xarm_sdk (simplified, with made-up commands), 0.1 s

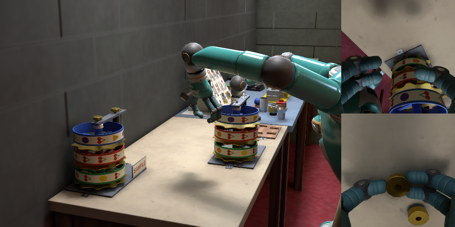R 525 -209 -2, 0 0 -100, -99 14 0, 21, tips 0 -21 129, 12 18 130, -12 16 130. L 505 329 204, -14 -22 -96, 84 -55 0, 41, tips 0 29 130, 12 -28 131, -12 -28 131. Base. Camera 82 1750 597, 35 -90 -24, -93 -36 -1
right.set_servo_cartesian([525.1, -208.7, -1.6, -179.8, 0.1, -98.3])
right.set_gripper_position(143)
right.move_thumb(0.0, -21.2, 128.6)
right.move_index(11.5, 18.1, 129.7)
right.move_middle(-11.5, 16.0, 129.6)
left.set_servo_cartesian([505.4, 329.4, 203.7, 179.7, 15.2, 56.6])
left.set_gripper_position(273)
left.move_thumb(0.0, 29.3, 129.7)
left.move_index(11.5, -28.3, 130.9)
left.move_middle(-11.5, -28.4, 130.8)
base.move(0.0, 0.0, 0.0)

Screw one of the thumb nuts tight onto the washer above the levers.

right.set_servo_cartesian([524.9, -209.4, -2.9, -179.9, 0.0, -98.4])
right.set_gripper_position(37)
right.move_thumb(0.0, -13.9, 125.5)
right.move_index(11.5, 11.9, 127.4)
right.move_middle(-11.5, 10.0, 127.6)
left.set_servo_cartesian([505.7, 329.1, 204.0, 179.7, 15.2, 56.6])
left.set_gripper_position(274)
left.move_thumb(0.0, 29.7, 129.7)
left.move_index(11.5, -28.6, 130.8)
left.move_middle(-11.5, -29.1, 130.6)
